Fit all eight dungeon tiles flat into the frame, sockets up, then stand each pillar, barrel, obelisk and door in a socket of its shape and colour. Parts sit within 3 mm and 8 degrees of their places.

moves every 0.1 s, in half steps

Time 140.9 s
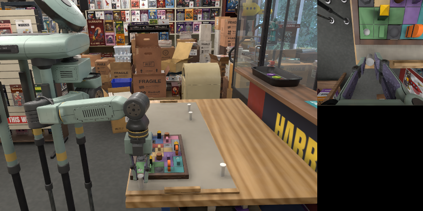C520 R482623415500600500600500500020e396576440

hold
hold
R500488500
R500474502
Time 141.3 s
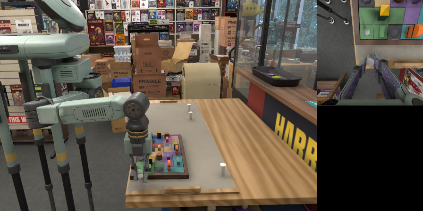C520 R481623415500600500600500500019e396576440

R500458514
R497456531e491460509
R492470564e474450516
R489492587e470464515
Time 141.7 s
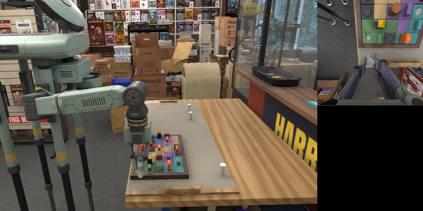C520 R481615422500600500600500500019e394568442

R490508578e473486510
R493510550e484500504
R497508523
hold
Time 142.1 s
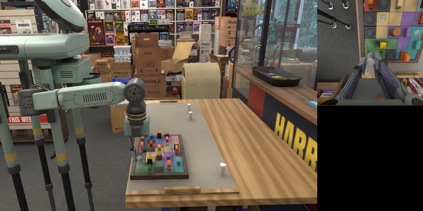C520 R479616433500600500600500500019e390567443

hold
R500500500
hold
R500502500500500498500
R500506500
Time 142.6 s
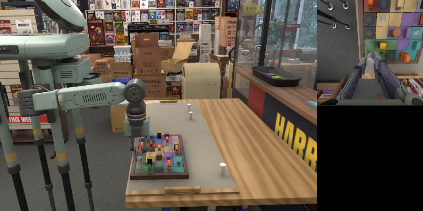C520 R479617433501600500600499500019e390567443

R500510500500500498500
R500510500
R500510500
R498510500
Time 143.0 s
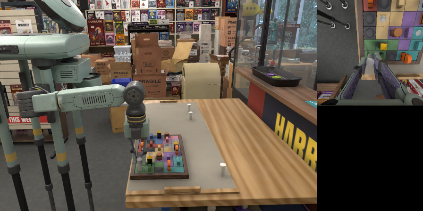C520 R479619433501600500600499500019e389568443

R498510500
R500510500
hold
hold
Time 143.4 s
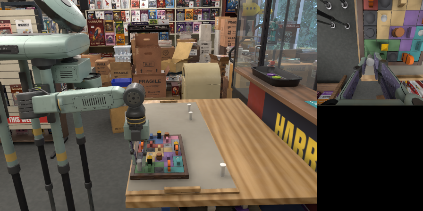C520 R479620434501600500600499500019e389569443

R500502500500500500510
R500502500500500500509
hold
hold
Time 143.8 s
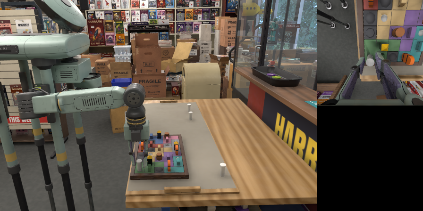C520 R479621434501600500600499500028e389569443

R500496500
R500486500
R502472500
R510456498
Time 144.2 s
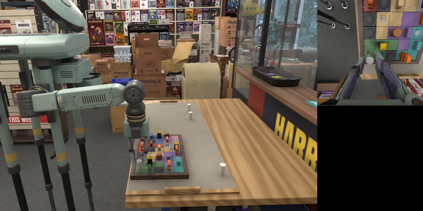C520 R480617433501600500600499500028e389568443

R526450498500500500506
R560460497
R598474495
R629488494
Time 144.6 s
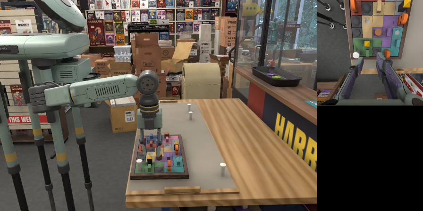C520 R491609433501600500600499500034e401563442

R644496492
R650504491
R650508491498500500500
R649518493
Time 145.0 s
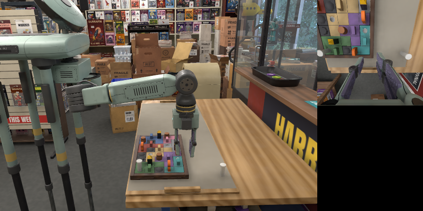C520 R520609431500600501600500500034e432564443

R651526493
R638532491
R620530492
R582522496
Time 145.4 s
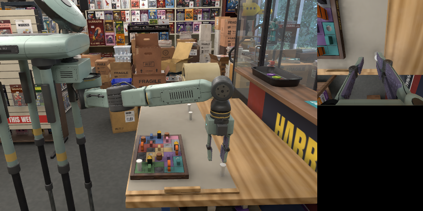C520 R548615430500600501600500500034e463569456

R548514497
R517506495
hold
hold
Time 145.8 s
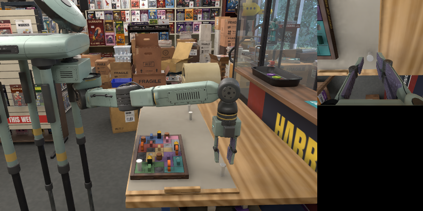C520 R554616429500600500600500500034e471570461

hold
R502510498
R502520498
R500532498
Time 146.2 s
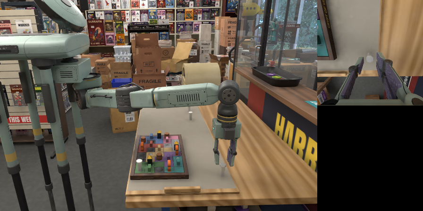C520 R554619429500600500600500500034e470571461

R500534500500500500476
R500526500
hold
R500502500
